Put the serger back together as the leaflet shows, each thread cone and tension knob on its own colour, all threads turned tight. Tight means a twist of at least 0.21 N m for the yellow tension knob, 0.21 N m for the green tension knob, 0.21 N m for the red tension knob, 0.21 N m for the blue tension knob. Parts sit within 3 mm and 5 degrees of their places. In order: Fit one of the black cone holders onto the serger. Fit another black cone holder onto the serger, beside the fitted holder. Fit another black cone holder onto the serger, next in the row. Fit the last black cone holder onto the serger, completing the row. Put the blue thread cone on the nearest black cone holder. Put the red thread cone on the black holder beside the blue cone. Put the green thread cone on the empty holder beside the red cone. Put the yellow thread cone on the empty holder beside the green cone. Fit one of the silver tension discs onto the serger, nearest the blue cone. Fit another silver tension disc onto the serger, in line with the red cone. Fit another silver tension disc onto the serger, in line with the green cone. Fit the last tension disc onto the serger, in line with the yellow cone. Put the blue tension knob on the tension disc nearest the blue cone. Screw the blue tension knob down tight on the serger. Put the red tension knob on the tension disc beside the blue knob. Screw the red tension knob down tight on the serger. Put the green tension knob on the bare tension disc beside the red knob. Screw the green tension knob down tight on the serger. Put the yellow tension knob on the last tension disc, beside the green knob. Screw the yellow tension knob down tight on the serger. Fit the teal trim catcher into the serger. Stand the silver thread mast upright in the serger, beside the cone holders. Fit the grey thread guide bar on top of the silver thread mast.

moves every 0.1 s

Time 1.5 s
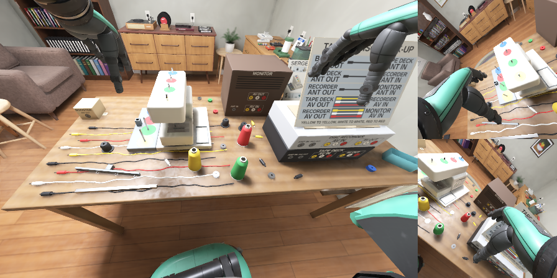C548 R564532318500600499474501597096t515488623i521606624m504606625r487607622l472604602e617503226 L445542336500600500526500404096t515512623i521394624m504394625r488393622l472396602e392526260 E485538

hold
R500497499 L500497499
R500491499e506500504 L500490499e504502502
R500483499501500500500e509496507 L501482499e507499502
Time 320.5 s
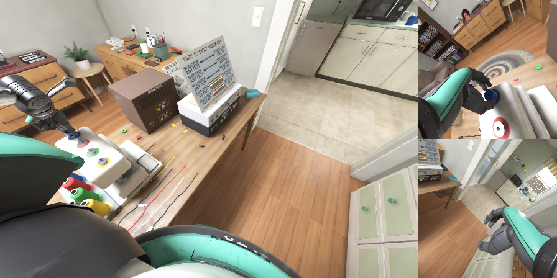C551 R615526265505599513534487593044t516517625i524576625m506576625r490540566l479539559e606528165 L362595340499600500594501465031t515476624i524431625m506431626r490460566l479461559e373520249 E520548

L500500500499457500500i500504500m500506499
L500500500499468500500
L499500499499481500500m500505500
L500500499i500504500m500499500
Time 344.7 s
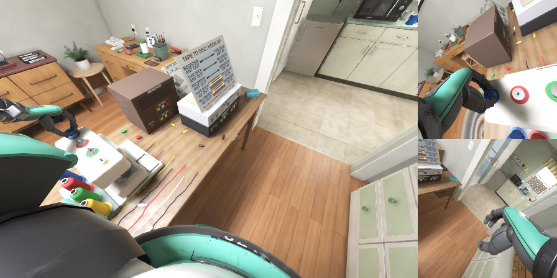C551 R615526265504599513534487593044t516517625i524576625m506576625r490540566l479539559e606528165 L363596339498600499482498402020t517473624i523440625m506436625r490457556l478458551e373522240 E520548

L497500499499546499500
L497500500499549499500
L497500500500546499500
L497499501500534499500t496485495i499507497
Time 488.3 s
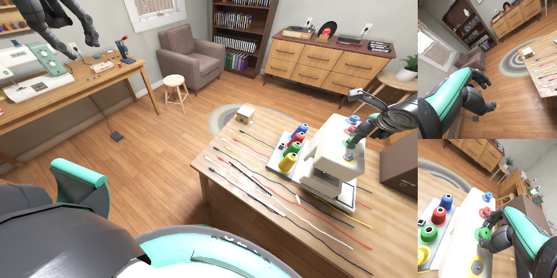C551 R621596325499600498577502564029t516524624i524568625m506569625r490540561l478541555e621533225 L429525334505599512466513407040t515481625i524426626m506426625r490460566l479460559e373535260 E520548

R499499500501450501500l500499501
R500499500501453501500r500500502l500499502
R500499500501456501500l500499503
R500499500501457501500r500500502
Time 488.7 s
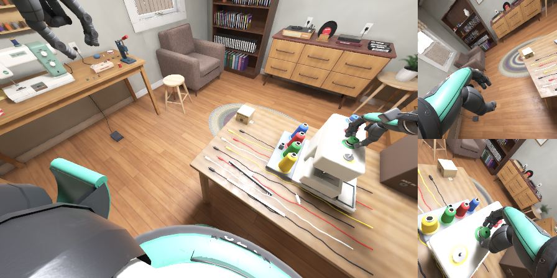C551 R621596325500600498509502600029t515525624i524568625m506569625r490540564l478540558e622534218 L429525334505599512466513407040t515481625i524426626m506426625r490460566l479460559e373535260 E520548

R500499501500457501500r500500502
R500499501500457501500
R500499500501456501500l501500501
R500500500501451501500
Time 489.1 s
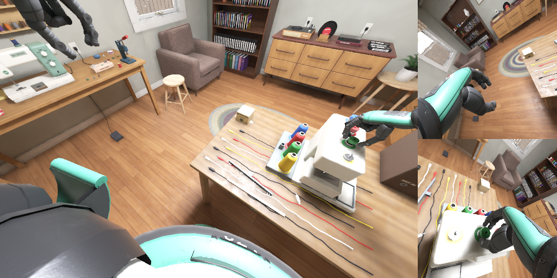C551 R621596325500600499449501586029t515525624i524568625m506569625r490540566l478540559e621537225 L429525334505599512466513407040t515481625i524426626m506426625r490460566l479460559e373535260 E520548

R500500500500446501500
R499500500499444501500
R499500500499447500500t500503500i500499500m501498500
R499499500500460500500t500505500i500496500m501496500
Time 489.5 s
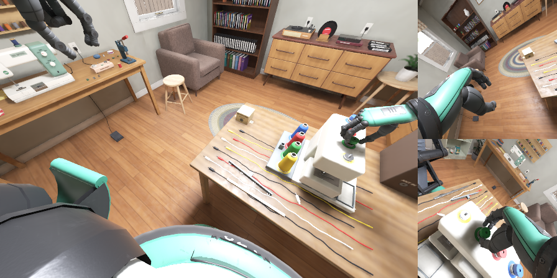C551 R621596325500600500403500525028t515525624i524568625m506568625r490540566l479540560e612540247 L429525334504599512466513407040t515481625i524426626m506426625r490460566l479460559e373535260 E520548

R499499499499474500500m500496500
R500499498499487499500t499500500i500496500m500495500
R499499499i500496500m500501500
Rt500500499m500501500
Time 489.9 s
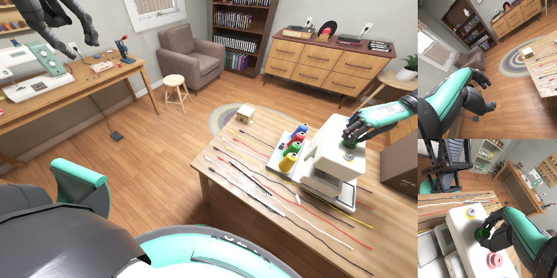C551 R621596324499600500400499501024t515525625i524563625m506565625r490540566l479540560e606540257 L429525334504599512466513407040t515481625i524426626m506426625r490460566l479460559e373535260 E520548

Ri499496500
R501500500499501500500t500505499i499500500m500499500
R501500500499508500500t500510498i499497499m500496499r500500499l500500499
R500500500500517500500r500500497l500500497e518498475
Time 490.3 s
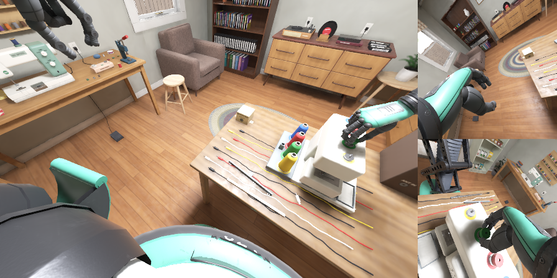C551 R621596324499600499400499503024t515525624i524563625m506566625r490540566l479540560e607540256 L429525334505599512466513407040t515481625i524426626m506426625r490460566l479460559e373535260 E520548

R500500500500533500500
R500500500500548500500t501510498i499495498m500496498r500500497l501500497
R501499500501556501500t501511497m500495498r500500497l501501498
R501499500501556501500t502513497i499494498m499494498l501501498e519493441
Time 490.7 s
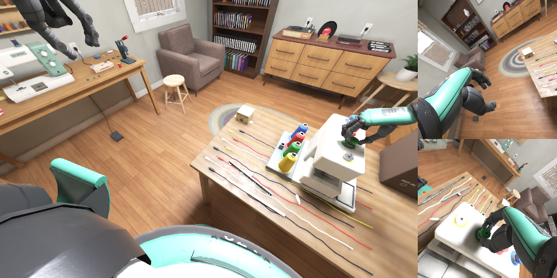C551 R621596325499600498422501562022t514527624i524563625m507565625r490540562l479540556e619540234 L429525334505599512466513407040t515481625i524426626m506426625r490460566l479460559e373535260 E520548

R501499501501552501500t502514497i499493498m499493498r500500497l500500498
R501500501501547500500t502515496i498491497m499492497l500500498
R501500501501544500500t502516496r500501497l500500498
R501500500500542500500l500501498
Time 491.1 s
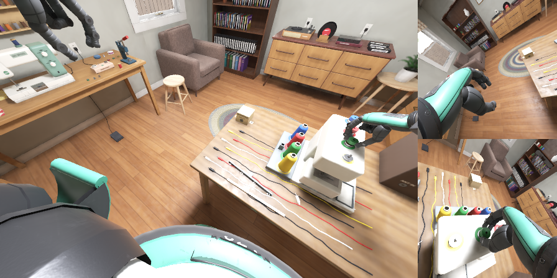C551 R621596325498600499480500598021t515528624i524563625m506564625r490540559l479540553e622536219 L429526334505599512466513407040t515481625i524426626m506426625r490460566l479460559e373535260 E520548

R501500500500541500500r500501498
R501500500500542500500
R502500500500545500500r500501499l500501499
R502500500500549500500
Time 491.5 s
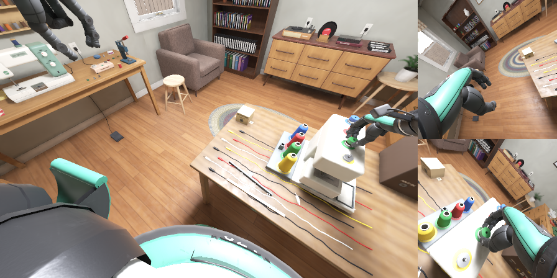C551 R621596325498600500540501591021t515528624i524563625m506564625r490541557l478541552e622536218 L429525334504599512466513407040t515481625i524426626m506426625r490460566l479460559e373535260 E520548

R502500500499553500500
R502500500499555500500r499501499
R502500500499557500500e489502543
R502500499499557500500
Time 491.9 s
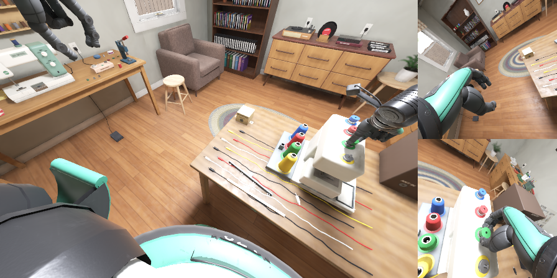C551 R621597325498600500589502546021t515528624i524563625m506564625r490542556l478542551e619537233 L429525334504599512466513407040t515481625i524426626m506426625r490460566l479460559e373535260 E520548

R502500499499557500500e481500547
R502500498498552500500
R501500498498537500500
R501500498499521500500t500511497i499495499m500496499
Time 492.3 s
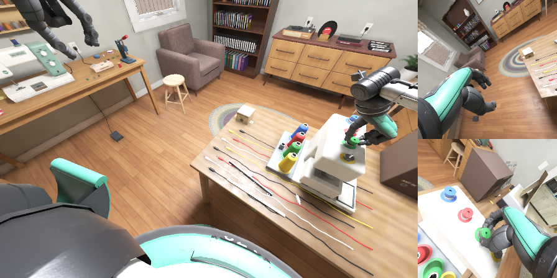C551 R622596325498600500594502466021t515527624i523562625m506563624r490543556l478542551e612538249 L429525334505599512466513407040t515481625i524426626m506426625r490460566l479460559e373535260 E520548

R501500498500510500500t500503500i500499500m500499500
R501500498500505500500t500499500i500501500m500501500
R500500499t500499500i500502500m500502500
Rt500499500i500503500m500503500
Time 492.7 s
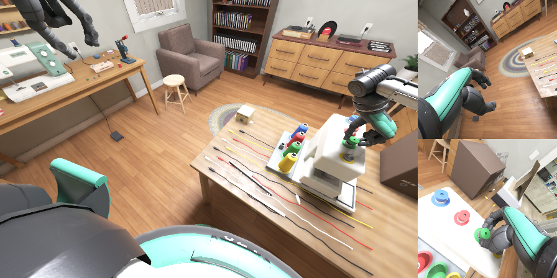C551 R622596325498600500590502457025t515524625i524563625m506564625r490543556l478542551e610538252 L429525334505599512466513407040t515481625i524426626m506426625r490460566l479460559e373535260 E520548

Rt500499500i500503500m500503500
hold
R500500500500498500500
R500500500500491500500
